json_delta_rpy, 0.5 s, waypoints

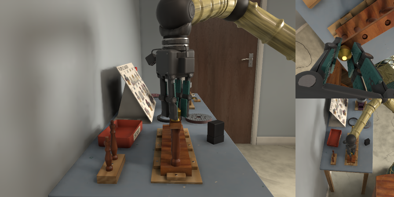R 730 84 180, 1 0 -100, -78 -62 0, 25. Camera 759 612 321, 7 -98 -21, -100 -7 -3

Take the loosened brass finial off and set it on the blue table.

{"arm": {"position": {"x": 0.2, "y": 0.6, "z": -0.5}, "rotation": {"roll": -0.2, "pitch": 0.6, "yaw": 58.9}, "grip": 0.13}}
